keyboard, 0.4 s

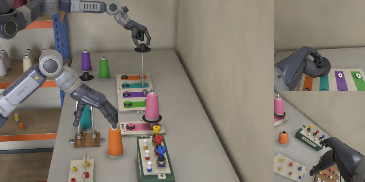R -138 607 1103, 0 100 0, 100 0 7, 96, tips 15 -12 123, 21 106 124, 4 106 125, -13 107 122, -28 104 102. L 21 624 1922, 19 89 -42, -91 0 -41, 25, tips 15 -26 124, 23 -65 125, 6 -67 125, -10 -43 56, -22 -42 51. Base. Camera 1693, -1 41 91, 100 1 0

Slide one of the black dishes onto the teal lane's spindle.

L> d1 f20 s1 x15 thumb -1 0 0
